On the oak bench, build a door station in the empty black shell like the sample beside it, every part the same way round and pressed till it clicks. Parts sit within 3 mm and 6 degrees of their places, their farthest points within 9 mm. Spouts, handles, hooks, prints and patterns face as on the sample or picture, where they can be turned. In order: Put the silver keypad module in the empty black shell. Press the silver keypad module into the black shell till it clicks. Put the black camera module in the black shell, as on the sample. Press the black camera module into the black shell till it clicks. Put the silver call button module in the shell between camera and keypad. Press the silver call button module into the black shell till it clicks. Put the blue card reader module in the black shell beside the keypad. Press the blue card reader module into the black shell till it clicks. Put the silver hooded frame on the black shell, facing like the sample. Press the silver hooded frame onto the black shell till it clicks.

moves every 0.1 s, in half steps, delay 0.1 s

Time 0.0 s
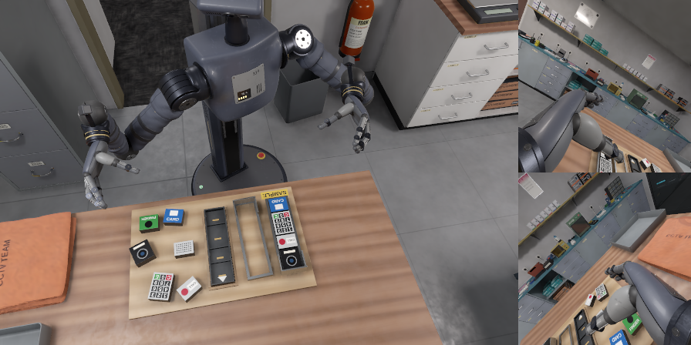C557 R410692364577535446439515422096t515488623i521606624m504606625r487607622l472604602e382747438 L555678398432523430434523572096t515512623i521394624m504394625r487393622l472396602e601735494

hold
R500498500 L500498500
R500492500e500492500 L500492500e500492500
R500482500e500484500 L500482500e500484500
R500474500e500476502 L500474500e500476502
R500468502e502468502 L500468500e500468502
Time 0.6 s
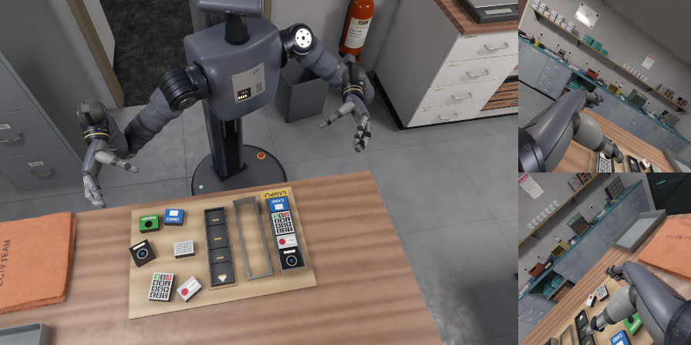C557 R410690364577535446439515422096t515488623i521606624m504606625r487607622l472604602e382745438 L555677398432523430434523572096t515512623i521394624m504394625r487393622l472396602e601733494

R500462500e502462502 L500462500e500462502
R500456500e500456498 L500456502e500456500
R500448500e495450495 L500448502e503452495
R500446500e493450493 L500446500e503450494
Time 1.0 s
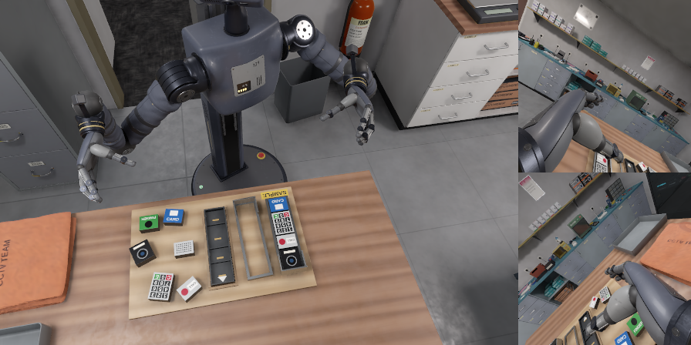C557 R410680364577535446439515422096t515488623i521606624m504606625r487607622l472604602e381734437 L555667398432523430434523572096t515512623i521394624m504394625r487393622l472396602e601722494

R500452500e495452497 L500452500e501454496
R500458500e500458500 L500458500e500458500
R500458500e502460502 L500458500e500458500
R500458502e502458502 L500458500e500458500
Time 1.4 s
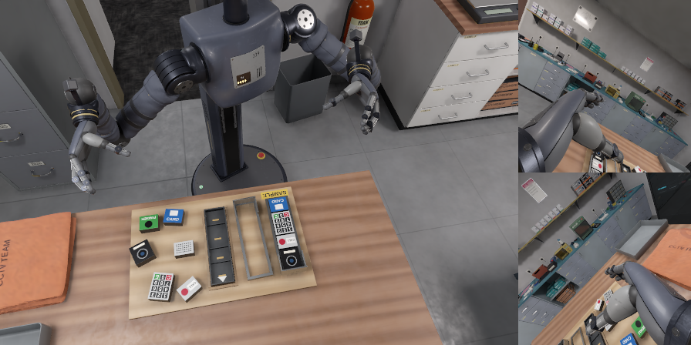C557 R410671364577535446439515422096t515488623i521606624m504606625r487607622l472604602e380727437 L555658398432523430434523572096t515512623i521394624m504394625r487393622l472396602e602714493

R500458502e500458500 L500458500e500458500
R500460500e500460500 L500460500e500460500
R500460500e500460502 L500460500e500460502
R500458500e500458500 L500458500e500458500
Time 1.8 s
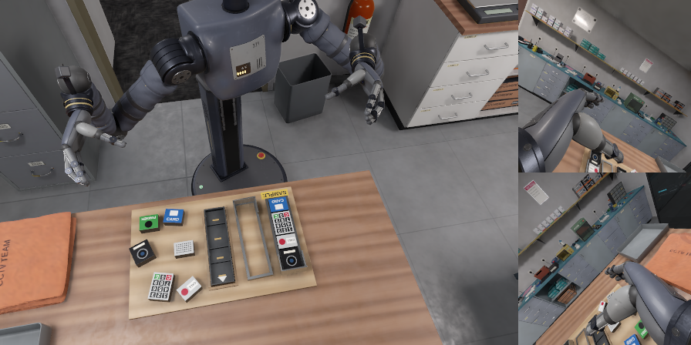C557 R410661364577535446439515422096t515488623i521606624m504606625r487607622l472604602e381715437 L555647398432523430434523572096t515512623i521394624m504394625r487393622l472396602e602703493

R500458500e500460500 L500458502e500460500
R500460500e502460500 L500460502e500462500
R500458500e500458500 L500458500e500458500
R500458500e500458502 L500458500e500458500
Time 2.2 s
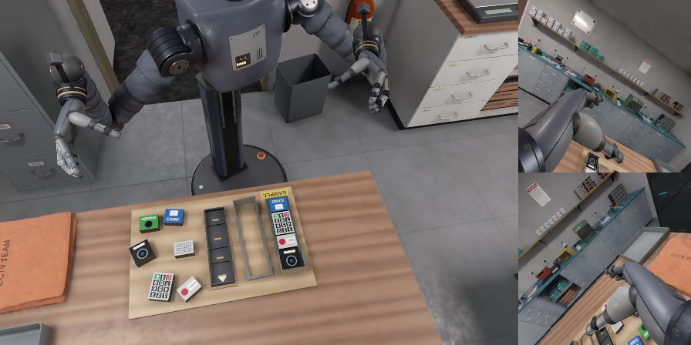C557 R410652364577535446439515422096t515488623i521606624m504606625r487607622l472604602e381706437 L555639398432523430434523572096t515512623i521394624m504394625r487393622l472396602e602694493

R500458500e500458500 L500458500e500458500
R500460500e500460500 L500458500e500460500
R500460500e502460500 L500460500e500460502
R500460500e502460502 L500460500e500460502
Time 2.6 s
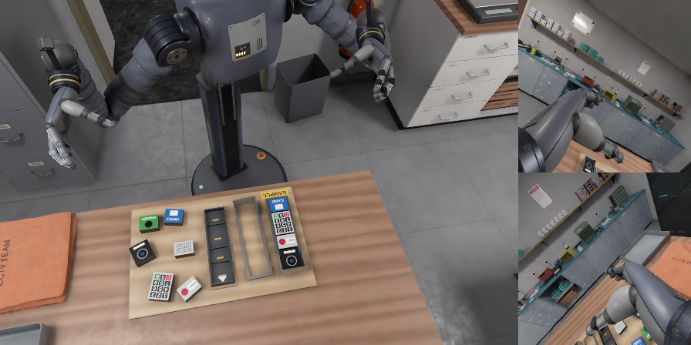C557 R410643364577535446439515422096t515488623i521606624m504606625r487607622l472604602e381697437 L555629398432523430434523572096t515512623i521394624m504394625r487393622l472396602e602685493

R500458500e500458500 L500458500e500458500
R500456502e498458500 L500458500e500458500
R500458502e500458500 L500458500e500458500
R500460500e502460502 L500460500e500460502
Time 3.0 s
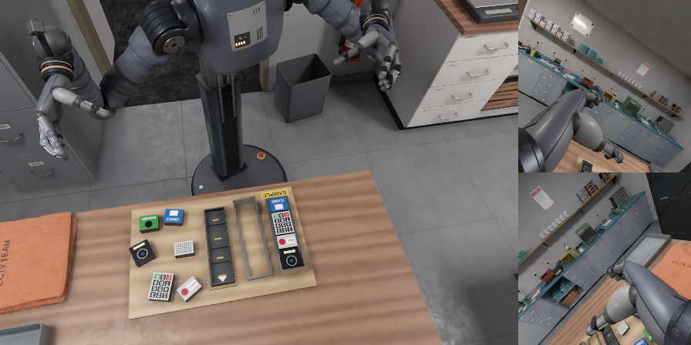C557 R410635364577535446439515422096t515488623i521606624m504606625r487607622l472604602e381691437 L555622398432523430434523572096t515512623i521394624m504394625r487393622l472396602e602678493

R500460500e502460502 L502458500e500460502
R500456500e500456500 L500456502e500458500
R500456500e500456498 L500456502e500458500
R500458500e500458500 L500460500e500460500
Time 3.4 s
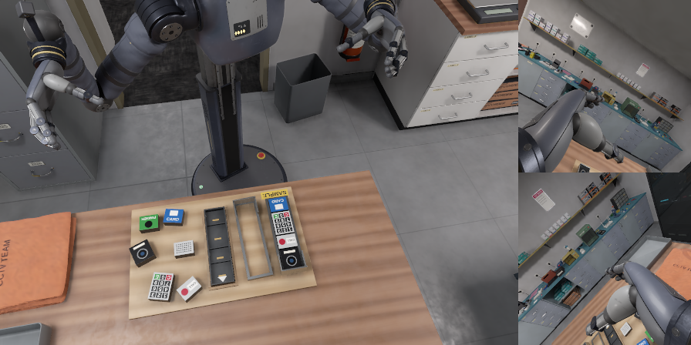C557 R410625364577535446439515422096t515488623i521606624m504606625r487607622l472604602e381679437 L555611398432523430434523572096t515512623i521394624m504394625r487393622l472396602e601667493

R500460500e500460500 L500460500e500460500
R500462500e502462502 L500462500e500462502
R500468500e507466507 L500468500e497464506
R500476500e507474509 L500476500e497472508
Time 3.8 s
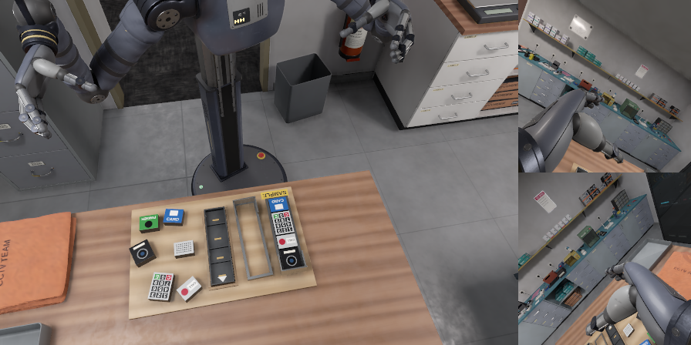C557 R410617364577535446439515422096t515488623i521606624m504606625r487607622l472604602e381673437 L555604398432523430434523572096t515512623i521394624m504394625r487393622l472396602e601660493

R500484502e505484505 L500484500e499484504
hold
hold
L500498500
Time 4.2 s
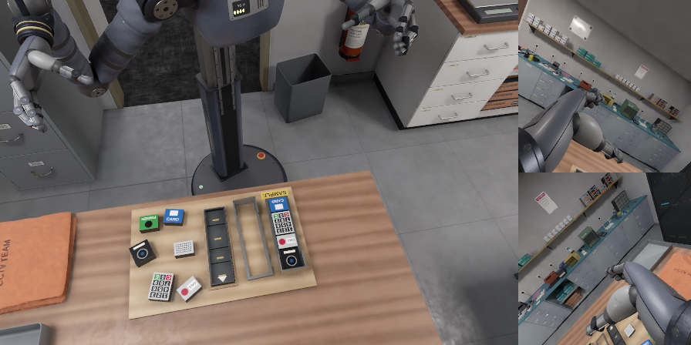C557 R410614364577535446439515422096t515488623i521606624m504606625r487607622l472604602e382669438 L555600398432523430434523572096t515512623i521394624m504394625r487393622l472396602e601656495

hold
hold
hold
R500506500e498506500 L500506500e500508500
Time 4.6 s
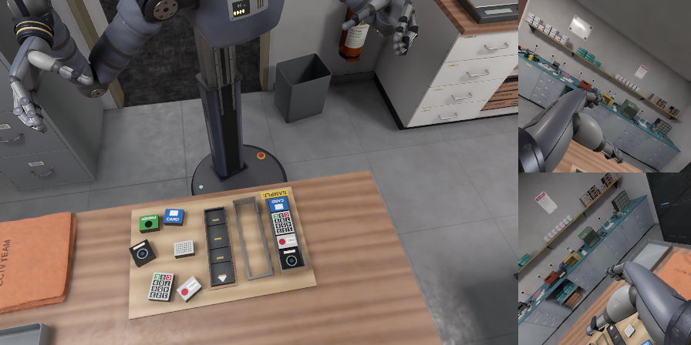C557 R410614364577535446439515422096t515488623i521606624m504606625r487607622l472604602e382669438 L555600398432523430434523572096t515512623i521394624m504394625r487393622l472396602e601656494

R500522500e498522500 L500522500e500522500
R500538500e500538500 L500538500e500538500
R502546500e502546502 L500548500e498546502
R502548500e504546501 L500548500e499546504
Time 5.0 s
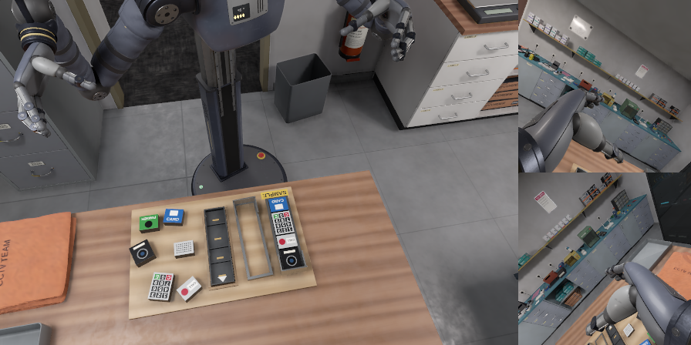C557 R410620364577535446439515422096t515488623i521606624m504606625r487607622l472604602e382676439 L555606398432523430434523572096t515512623i521394624m504394625r487393622l472396602e601664495

R500540500e500542500 L500542500e500542500
R500526500e493530493 L500528500e503532494
R500510500
hold
